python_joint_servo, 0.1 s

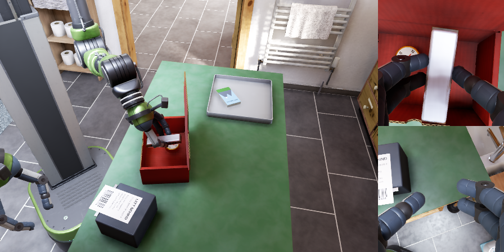R joints 5 21 99 52 -103 65, 665 -149 196, 57 22 -79, 42 -90 5, 34, tips 0 -26 145, 12 25 147, -12 25 147. L joints -8 5 110 -3 -68 143, 590 217 115, 25 41 -88, 83 -56 -2, 24, tips 0 19 145, 12 -21 146, -12 -22 146. Torso joints 694. Base. Camera 1093 -84 737, -56 44 -70, 62 79 0
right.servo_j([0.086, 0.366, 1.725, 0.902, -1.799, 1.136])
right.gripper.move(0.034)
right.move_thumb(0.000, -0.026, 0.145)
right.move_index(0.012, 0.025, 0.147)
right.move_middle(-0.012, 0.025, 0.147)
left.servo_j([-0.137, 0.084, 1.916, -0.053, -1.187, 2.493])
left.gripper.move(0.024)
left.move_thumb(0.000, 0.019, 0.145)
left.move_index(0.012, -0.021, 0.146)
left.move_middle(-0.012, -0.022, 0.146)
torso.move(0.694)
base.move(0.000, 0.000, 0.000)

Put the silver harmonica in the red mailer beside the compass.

right.gripper.move(0.035)
right.move_thumb(0.000, -0.027, 0.145)
left.servo_j([-0.124, 0.085, 1.873, -0.037, -1.160, 2.504])
left.gripper.move(0.008)
left.move_thumb(0.000, 0.010, 0.141)
left.move_index(0.012, -0.011, 0.143)
left.move_middle(-0.012, -0.015, 0.144)
